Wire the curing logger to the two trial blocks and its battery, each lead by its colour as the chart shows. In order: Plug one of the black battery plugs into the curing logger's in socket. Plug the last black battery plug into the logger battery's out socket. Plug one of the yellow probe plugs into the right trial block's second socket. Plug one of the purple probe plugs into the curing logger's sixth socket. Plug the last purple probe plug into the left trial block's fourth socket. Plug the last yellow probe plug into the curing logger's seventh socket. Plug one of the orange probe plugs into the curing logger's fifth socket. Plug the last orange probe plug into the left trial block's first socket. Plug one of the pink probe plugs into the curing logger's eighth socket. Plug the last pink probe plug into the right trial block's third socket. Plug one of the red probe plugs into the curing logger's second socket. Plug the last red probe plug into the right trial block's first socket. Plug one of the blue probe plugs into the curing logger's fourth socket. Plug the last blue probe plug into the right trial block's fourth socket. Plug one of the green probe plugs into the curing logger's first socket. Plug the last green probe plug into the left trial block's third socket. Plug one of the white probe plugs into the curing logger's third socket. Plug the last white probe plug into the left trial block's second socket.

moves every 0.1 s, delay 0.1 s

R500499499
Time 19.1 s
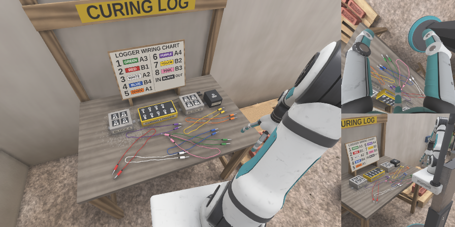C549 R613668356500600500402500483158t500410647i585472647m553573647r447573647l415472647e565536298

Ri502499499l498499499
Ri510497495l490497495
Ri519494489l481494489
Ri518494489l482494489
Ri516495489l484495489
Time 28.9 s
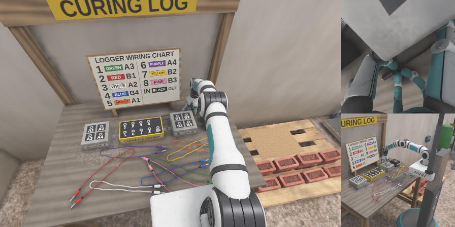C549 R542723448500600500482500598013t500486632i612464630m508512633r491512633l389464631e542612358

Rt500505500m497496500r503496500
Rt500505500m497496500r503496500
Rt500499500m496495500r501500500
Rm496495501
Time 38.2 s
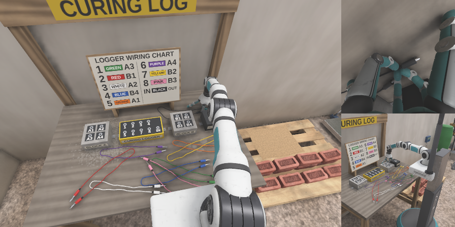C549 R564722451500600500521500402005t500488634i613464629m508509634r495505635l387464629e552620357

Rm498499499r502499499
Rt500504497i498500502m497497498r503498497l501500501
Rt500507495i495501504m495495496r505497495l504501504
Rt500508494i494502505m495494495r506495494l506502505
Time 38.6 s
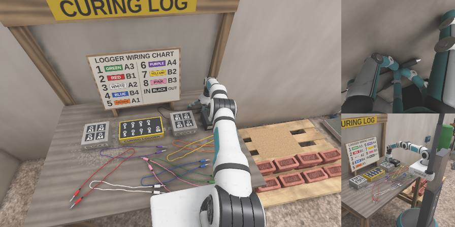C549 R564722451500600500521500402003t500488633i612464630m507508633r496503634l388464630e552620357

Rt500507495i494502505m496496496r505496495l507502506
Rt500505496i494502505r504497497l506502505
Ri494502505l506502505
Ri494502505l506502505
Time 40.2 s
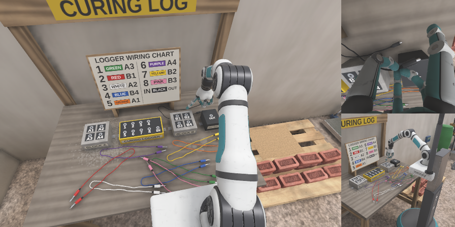C549 R553694433500600501562500422002t500489633i594469643m507508633r496503634l400467640e548577348

R478499463500463497500t500506495m496496496r505496496
R479499465499463496500t500507495i497501501m495495496l498500499
R480498466499464494500t500507494i498501501m495495495r506495495
R480498468499464493500
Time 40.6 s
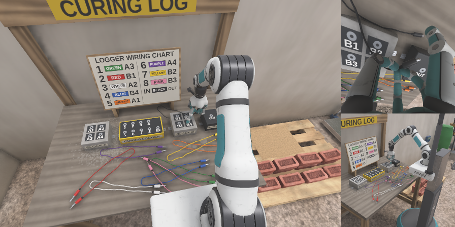C549 R544694420504600501592497460002t500489633i591470644m507508633r496503634l403468642e542565341

R480499468498464493500l499499499
R481499468497464492500
R482498469496465491500
R482498469495465491500l501500500
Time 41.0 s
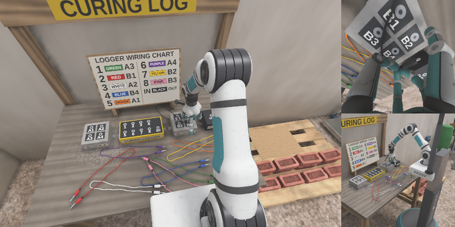C549 R535693404516599504596483521001t500490633i590471645m507508633r496502634l401468640e534557334

R481499469494465490500l502501501
R481499468493466490500l503501502
R481499468492466490500l504502502
R480499467491466489500
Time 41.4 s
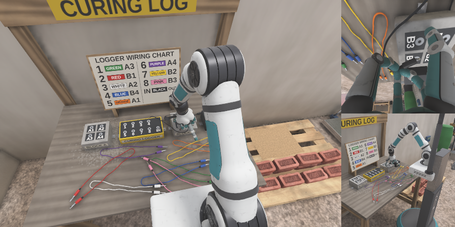C549 R526693391528596507569475568001t500490633i590471645m507508633r496502634l403468642e527552328

R479499466491467488500
R478500465490468488500l503501502
R477501468488468488500l504501502
R473504489487468488500
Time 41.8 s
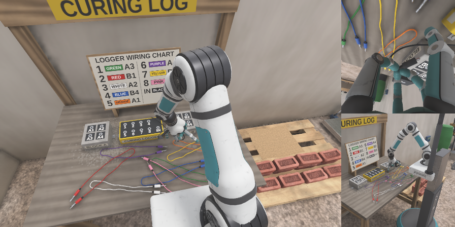C549 R517693377541591511522479595001t500490633i589471645m507508633r496502634l407470644e517550322

R472509512486470488500l501500500
R479512532488477490500l501500500
R488512541492484493500l501500500
R494512536496492497500
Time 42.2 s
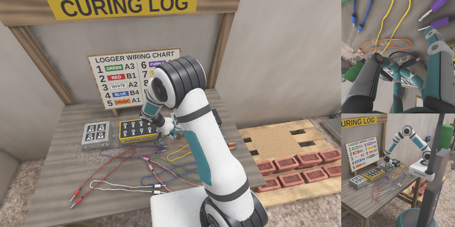C549 R507697384551585512480498598001t500490633i589471645m507508633r496502634l410471645e507558326

R495513526
R496514515t500506495m496496496r505496496
R496514506t500504497i499500501m497497498r504498498
R494506500500499503500t500503498i502499499m497498498l498499499
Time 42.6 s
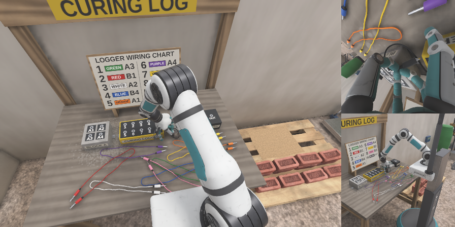C549 R505702394552585512476501597001t500490633i589471645m507508633r496502634l411471645e504568333

R492498498499499505500i503499499l496499498
R492492498498500509500t500504497i504499498l495499498
R493490498497500513500i504499498l496499498
R493490499496500516500
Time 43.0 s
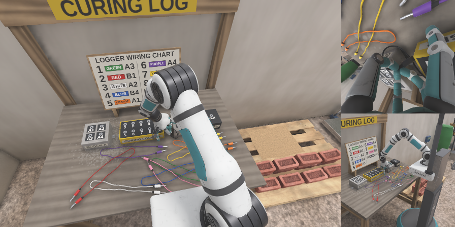C549 R500703394543590511475500597001t500489633i592470643m507508633r496503634l407470643e505567333

R492491499496500517500
R492492499496500516500l499499499
R492493498496500515500
R494495498497500513500
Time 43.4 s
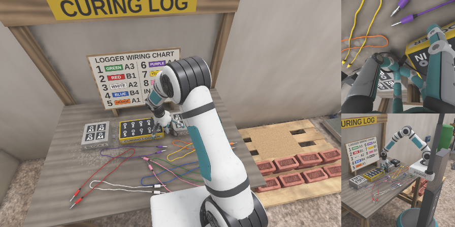C549 R496700393521598505475500597002t500489633i594469642m507508633r496503634l406469642e511561331

R496495498498500510500
R500487499498501506500
R501479501499504501500
R496477505500514494500
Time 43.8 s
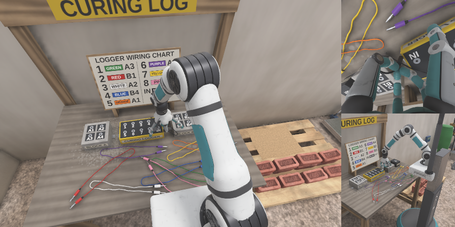C549 R494697393509600502476500597002t500489633i594469642m507508633r496503635l405469642e515558330

R489481509500524488500
R484493511501523488500m497497497r504497497l500501501
R483503511501516492500t500505496i498500501m496496497r505496497l502501502
R489505507501509496500t500506495i497501502m496496496r505496496l504502502
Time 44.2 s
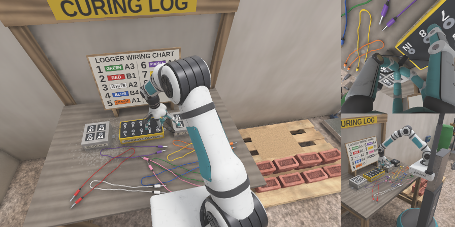C549 R490690397522598498503501600002t500489633i594469642m507508633r496503635l405469642e511560330

R496502502i496501502l504501502
Rt500504496m497498497r504497497l503501501
Rt500504497i499500500r504498498l500499500
Ri502499499l498499499
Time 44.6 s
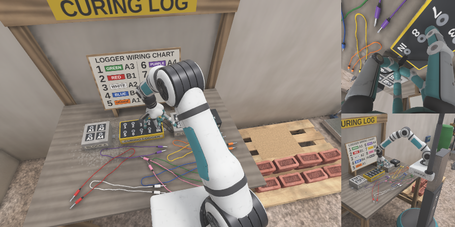C549 R487692398525597497511500599001t500489633i591470644m507507633r496502635l409471644e508564332

Ri504499498l497499498
Rl497499499
R501499499500500499500l498500499
R501501498
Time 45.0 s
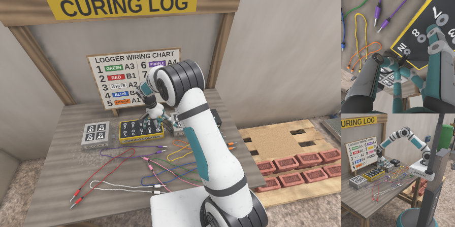C549 R487692399525597497511500599002t500489633i594470643m507508633r496502635l406469643e508564332

R499507497500500500500r504497497
R499510496i499500500m496497497l501500500
R501509498t500505496i498500501l502500501
R503506501i498501501l502501501
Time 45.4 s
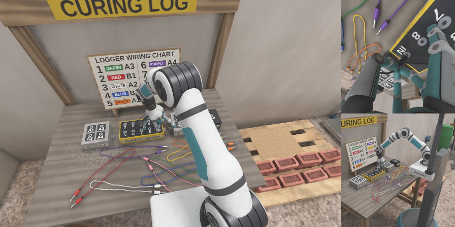C549 R486694398526596497511500599002t500489633i594469643m507508633r496502635l406470643e507566333

R503503501i498501501l502501501
R501502501500500503500i499500501
R498501502501500508500r505497497
R496500503501500513500t500506496i499500501l501500501
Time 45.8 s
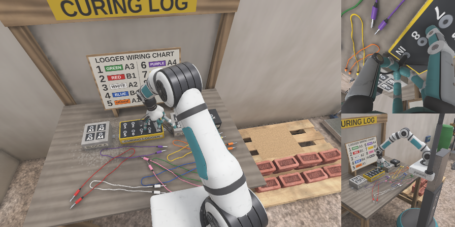C549 R486696399523597497511500599001t500489633i592470644m507507633r496502634l408470644e507567334

R494500504501500515500t500507495i498501501m495496496r506496496l502500501
R495501504502500514500r506495495
R497501502502500510500t500508494m495495495l502501501
R499501501501500506500i499501500
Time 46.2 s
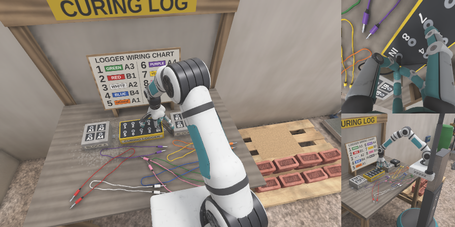C549 R483696401504600500511500599001t500489633i590471645m507507633r496502635l410470645e512564334

R500501500
hold
hold
hold
hold
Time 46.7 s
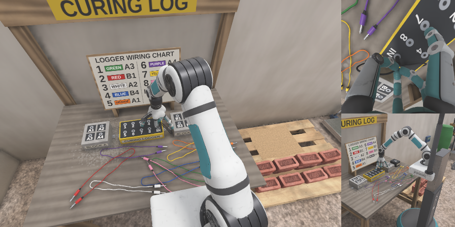C549 R483696401501600500511500599001t500489633i589471645m507507633r496503635l411471645e513563334

hold
hold
hold
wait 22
R500501497
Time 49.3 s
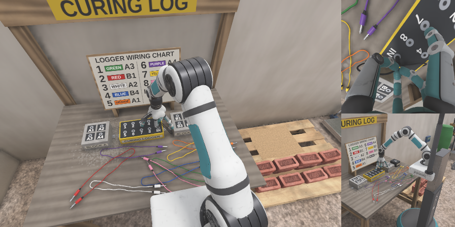C549 R483696401500600500511500599001t500489633i589471645m507507633r496503635l411471645e513563334

R500502496
R500504496
R501506497
R502508497
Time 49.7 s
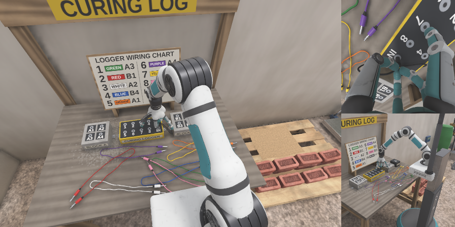C549 R482697401500600500511500599001t500490633i589471645m507507633r496503634l411471645e513563334

R502509497
R501509497
R501510497
R502509497
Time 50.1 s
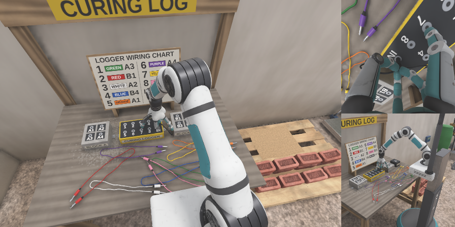C549 R482698400500600500511500599001t500490632i589471645m507507633r496503634l411471645e512564334

R502510497
hold
hold
R500508498
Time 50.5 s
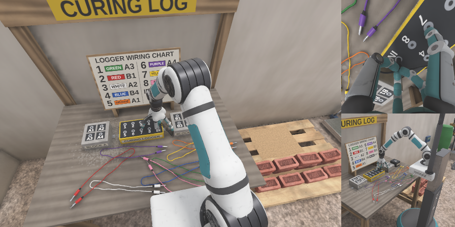C549 R482699400500600501511499599002t500490632i589471645m507507633r495504634l411471645e512564335

hold
Rt500507496
R500504498t500503497i506498497m497498496r504497496l494498497
R500501498t500496500i516494491m502504499r498505498l487496492
R500499498t500492501i519494488m504507500r494511499l483494489
R501494498t500491503i515495490m505507501r494512500l484495489
R501480498t500493502i510497492r495508500l487496490
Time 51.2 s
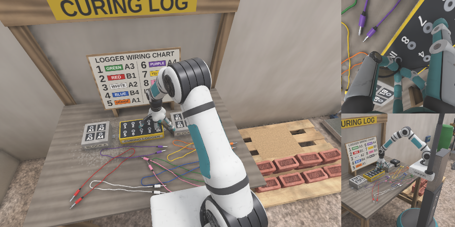C549 R483699400501600500511500599013t500485632i605466636m509512632r492510632l397466637e513564334

R502465499t500499500m501501500r499502500
R506452501t500498500m502503500r498502500
R514448503t500495500m503505500r496504500
R533463510499498500500t500491500m505508500r494507500
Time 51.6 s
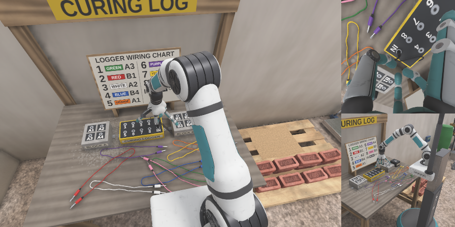C549 R484683400500600501511499599023t500480633i612464630m512515633r489516633l387464629e516556329

R551483517499497500500t500489500m506509500r494509500
R560498521500497500500t500489503m507509503r493510503
R561505521500496500500t500492504m506508505r494508505
R561508520500496500500r496505505
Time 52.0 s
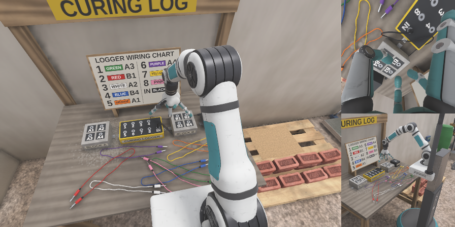C549 R505676408500600500506500600048t500467634i612464630m519526634r481526634l387464629e525552328

R561507520500496500500t500498502
R561507520501495499500
R560508522501495499500
R552511530500496500500
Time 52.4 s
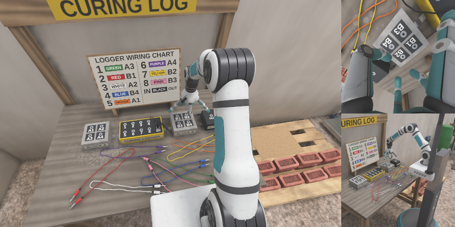C549 R532680417500600500499500600056t500464637i612464630m521529637r478529638l387464629e536556334

R542514537500496500500
R523518542501497499500t500499501
R507521543501498499500
R497525539501498499500
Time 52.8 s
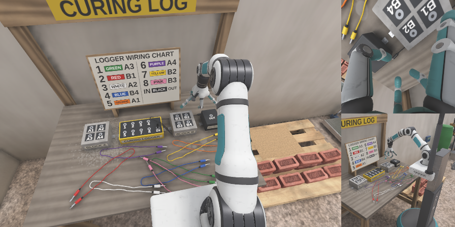C549 R546687433500600500494500600057t500464638i612464630m521529637r478529638l387464629e544570344

R495525532
R496517519501499500500
R498507507
hold
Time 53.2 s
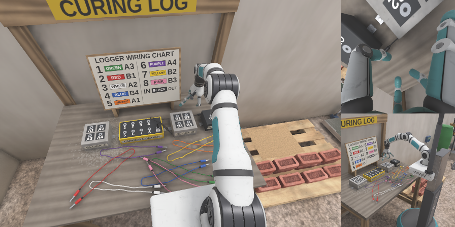C549 R545696444500600499492501600057t500463638i612464630m521529637r478529638l387464629e543588353

hold
hold
hold
hold
R504509499t500499501m501502502r499501501
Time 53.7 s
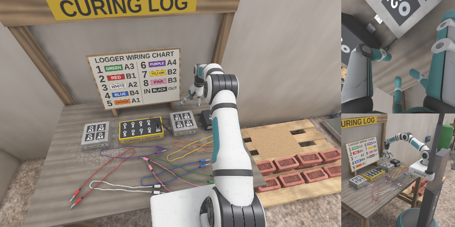C549 R545696445500600500492500600057t500463638i612464630m521529637r478529638l387464629e543589353

R507519499500501500500t500497505m503504507r497504506
R509524499t500493508m505507509r495507509
R508523499t500492506m505507506r495507506
R506523499t500493503r497504503
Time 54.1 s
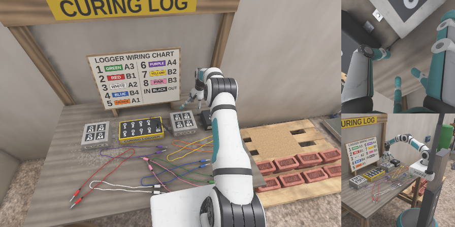C549 R547703445500600500493500600067t500460643i612464630m524534644r475534644l387464629e544593355

R504522499r499502501
R502520499
R500517498
R500513498
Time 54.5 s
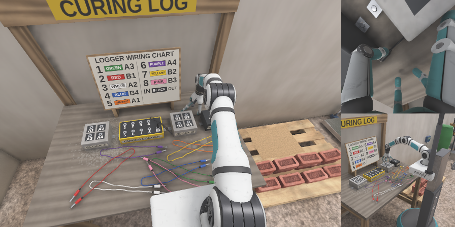C549 R549714445500600500493500600078t500453646i612464630m527538646r472538647l387464629e545600356

R500509499t500501501m499499501r501498500
R500505501t500505499m497496499r503496497
R500503501t500508494m495493494r505493492
R500502502t500502498m494492490r506492489
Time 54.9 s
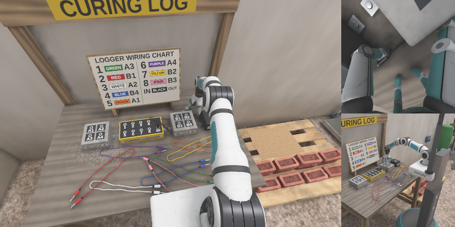C549 R549718446500600500493500600072t500456646i612464630m526536646r474535645l387464629e545604357

R500501502t500497502m494492488r506492489
R500502502m494492492r506492493
R500503502m494492496r506491497
R500503501m494491499r507491499
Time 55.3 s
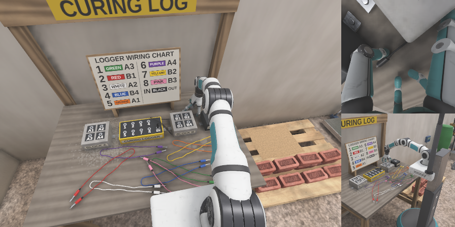C549 R549719447500600500493500600056t500454646i612464630m518525634r482525633l387464629e545607358

R501505501t500499500m497495499r503496499
R501507501m497495499r503496499
R501508500t500502500m499499499r500499499
R501510500t500506499i499500501m499498498r501498498l503501502
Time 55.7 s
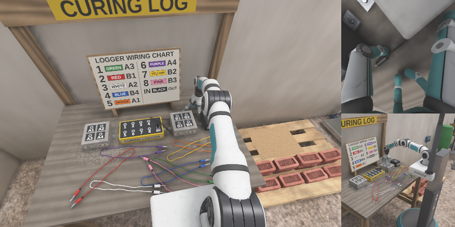C549 R549719448500600498493502600047t500451646i612464630m513518633r487518632l387464629e545610358

R500512500t500511499i496501504m498497498r502497498l506502505
R500512500t500519494i493502506m494492497r506493497l506502505
R501512501t500516495i493502506m495493498r506493498l506502505
Rt500515494i494502505m495493498r505493498l506502505
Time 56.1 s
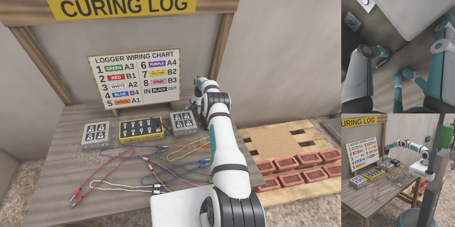C549 R549720448500600497493503600032t500460642i608465634m510513630r490513630l392465633e545612359

Rt500508496i494502505m496495499r504494499l506502505
R500506500t500505496m496495499r504495499l506502504
Rt500506495i496501503m494493499r506492499l507502504
Rt500505493m493494498r507493498
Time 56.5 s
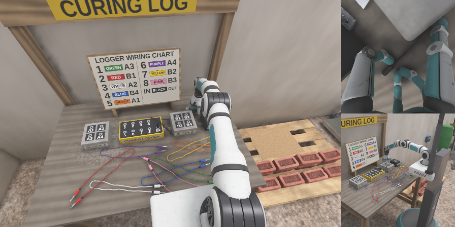C549 R549722448500600499493501600016t500472635i604466637m507506630r493507630l397467637e545613358

Rt500505495m493494498r507493498
Rt500503497m492495498r508494498
Rt500502500m492496499r508495499
Rt500502499m492496498r508495497
